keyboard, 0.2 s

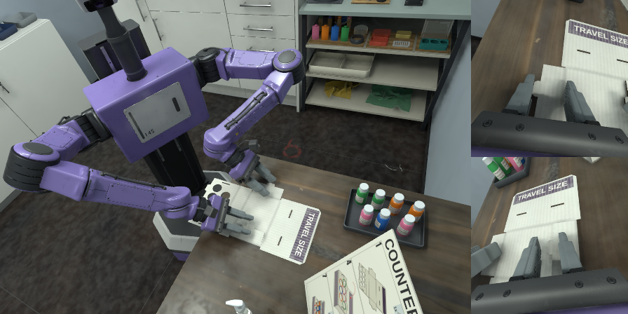R -95 751 407, 83 55 -10, -27 24 -93, 30. L -27 757 540, 65 68 -35, -43 -5 -90, 48. Base. Camera 777, -13 74 66, 99 17 0

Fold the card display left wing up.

L> r10 s1 x2
